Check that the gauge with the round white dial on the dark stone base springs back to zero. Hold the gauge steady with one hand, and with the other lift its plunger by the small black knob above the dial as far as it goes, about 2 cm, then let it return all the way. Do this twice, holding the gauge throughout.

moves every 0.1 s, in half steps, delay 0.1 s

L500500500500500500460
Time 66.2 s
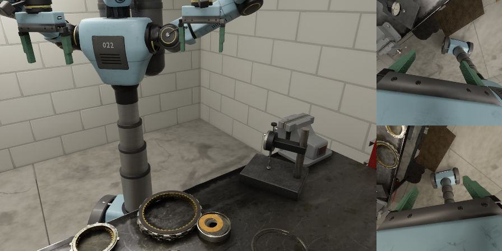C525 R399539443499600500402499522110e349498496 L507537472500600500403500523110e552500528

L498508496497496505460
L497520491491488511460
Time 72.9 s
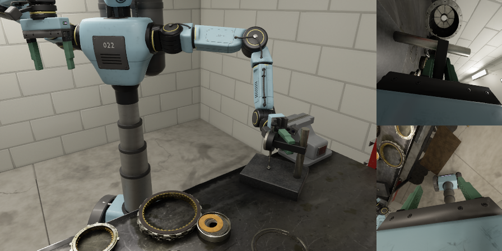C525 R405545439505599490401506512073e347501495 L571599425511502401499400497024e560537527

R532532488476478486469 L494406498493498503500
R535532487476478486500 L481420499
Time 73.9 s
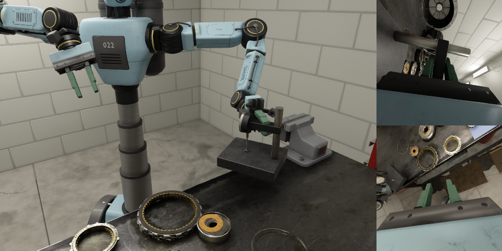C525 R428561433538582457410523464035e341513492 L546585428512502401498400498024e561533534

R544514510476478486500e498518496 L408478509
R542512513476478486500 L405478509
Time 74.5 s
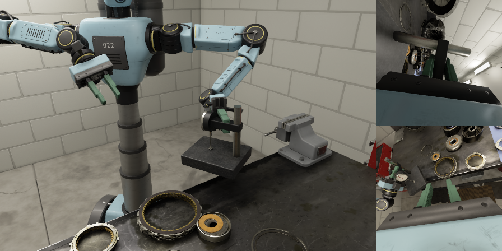C525 R442565435559564450424522439035e341520490 L520585432512502401497400498024e559537524

R541508529476478486500 L410478510
R539506531476478486500 L416480511
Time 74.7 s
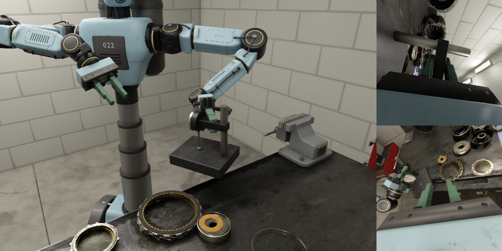C525 R447566438565557450430519431035e341524489 L511585433512501401497400498024e558541517

R538504533476478486500 L428480510e478520447
R539504538476478489500 L442480507
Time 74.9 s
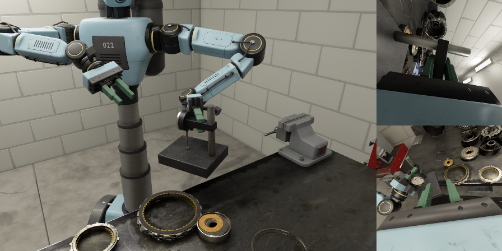C525 R453567441574547451439515422035e341533489 L500585434511501401498400498024e554546508

R536504540476478489500 L453480505
R531504540477480487500 L461480505
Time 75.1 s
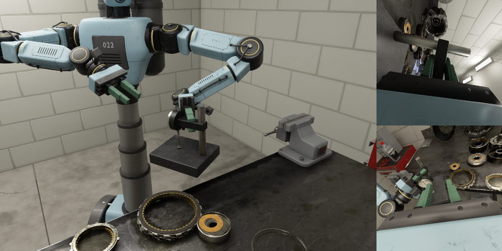C525 R456567444578541453445511418035e341535488 L495585435511501401497400498024e552547505

R525506538481482490500e501564506 L468480505
R519504532484486492500e503556507 L481480504
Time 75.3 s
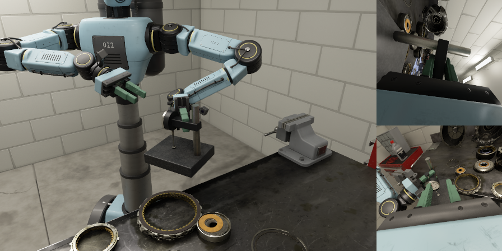C525 R460568448583534456452506413035e342542489 L492585435511501401497400499024e550549501

R515500524487490494500e504540505 L493480503497500505500
R509498516493494496500e502526504
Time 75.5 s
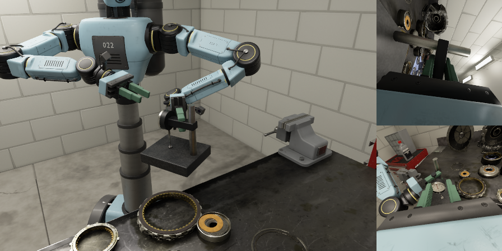C525 R463568451587529459457502410035e342548489 L489585436511501401498400499024e549550500

R502500508e501516503 L496480502497500505500
R497500505e499506502 L494480501
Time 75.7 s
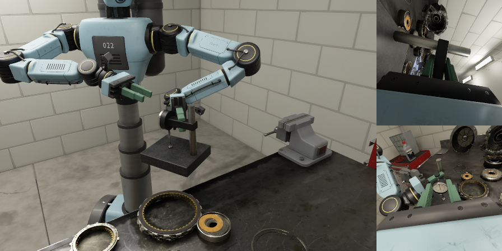C525 R464568453588526461459500409035e342551490 L490585436511501401498400499024e549550500

Re499504502 L494480501497500508500
hold
